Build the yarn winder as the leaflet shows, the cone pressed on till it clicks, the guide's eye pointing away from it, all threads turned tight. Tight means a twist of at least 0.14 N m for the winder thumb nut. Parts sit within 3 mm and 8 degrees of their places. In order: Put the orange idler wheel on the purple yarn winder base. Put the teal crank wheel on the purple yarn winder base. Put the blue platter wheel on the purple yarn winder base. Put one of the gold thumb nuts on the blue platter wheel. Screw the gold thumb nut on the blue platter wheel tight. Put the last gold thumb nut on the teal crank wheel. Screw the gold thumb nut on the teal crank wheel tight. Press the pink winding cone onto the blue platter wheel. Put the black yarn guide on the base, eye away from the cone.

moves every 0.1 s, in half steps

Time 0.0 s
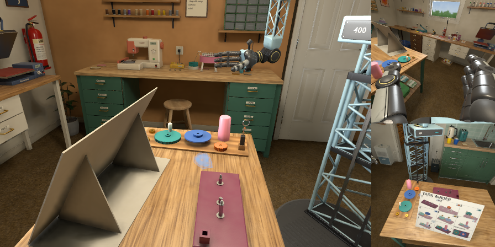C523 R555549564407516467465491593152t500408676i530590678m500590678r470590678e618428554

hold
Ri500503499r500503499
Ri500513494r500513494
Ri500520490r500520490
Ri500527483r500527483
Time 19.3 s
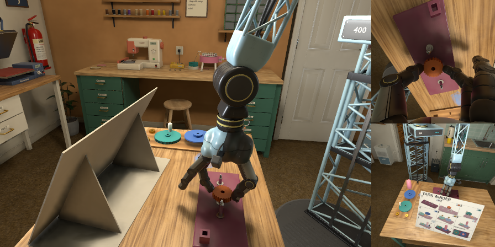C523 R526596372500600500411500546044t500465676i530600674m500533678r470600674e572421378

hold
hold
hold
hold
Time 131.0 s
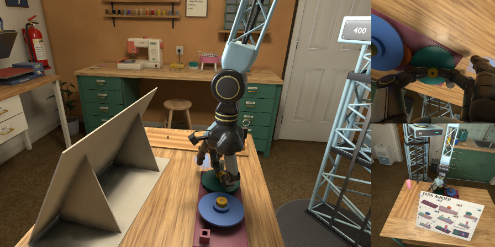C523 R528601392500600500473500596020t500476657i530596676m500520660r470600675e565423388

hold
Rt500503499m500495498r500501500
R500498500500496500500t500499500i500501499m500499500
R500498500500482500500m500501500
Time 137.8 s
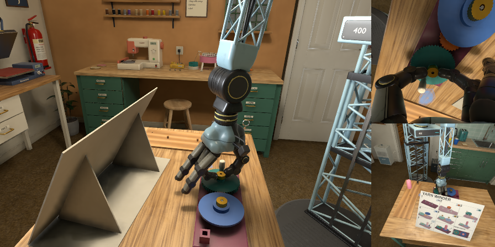C523 R527601393500600499404499474021t500476657i530615664m500520660r470615665e558422404

R503498499500606500500i500492505r500492506
R501498498500614500500t500506498i500492505r500495504
R501498498500616500500i500492505m500489495
R501498498502616501500i500493504
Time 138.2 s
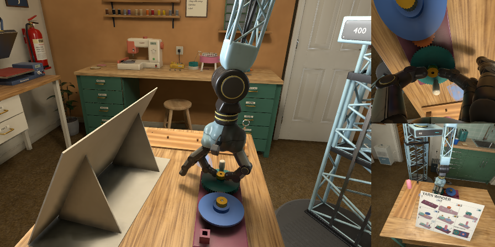C523 R528601393500600500415500553020t500476658i530606670m500520660r470607671e561422397

R501498498502616501500i500492504r500501499
R501498496502614501500i500493504
R499498497500590500500
R499498497499546502500i500495503r500503498
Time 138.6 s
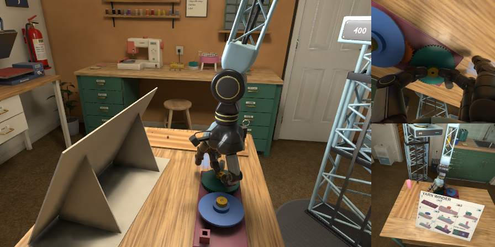C523 R528601392500600500470500595020t500476657i530598674m500520660r470604673e565423388

hold
hold
Rt500504498m500492496r500503498
R499498497500496500500t500501500i500501500m500497499r500501500
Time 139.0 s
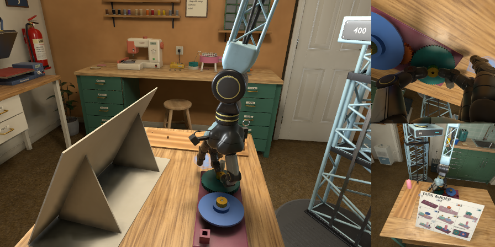C523 R528601392500600500471500596021t500476658i530595676m500520660r470604673e565423388

R498498499500482500500t500499500m500499500r500499500
R498498499500464500500m500500499
R498498499500432500500t500499500m500500499r500499501
R498500499500404500500t500499500m500500499r500501500
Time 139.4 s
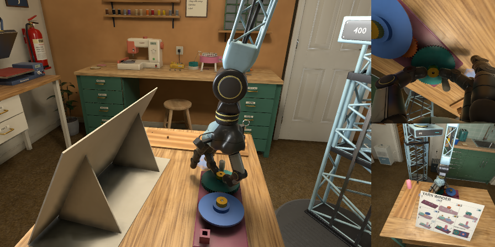C523 R528601392499600500439500579024t500475658i530597676m500522660r470604673e564422391

R497500501500388500500t500497500i500503498m500503500r500503498
R499500502501386498500t500494500i500511493m500506500r500509494
R500500500501386498500i500517490m500505500r500508495
R500500500500386500500t500498500i500519488m500502500r500515489
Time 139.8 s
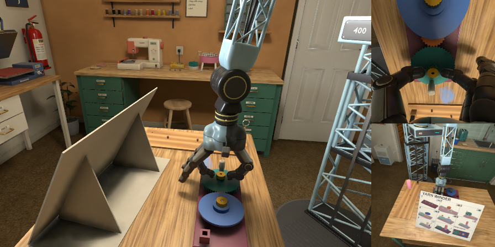C523 R527601392500600500400500507033t500470658i530610668m500527660r470611669e560422398

R499500502498386499500i500516489r500509493
R502500501499394497500t500501500i500510492r500508494
R502500501500434500500i500506495r500508493
R502500501500476500500i500503497
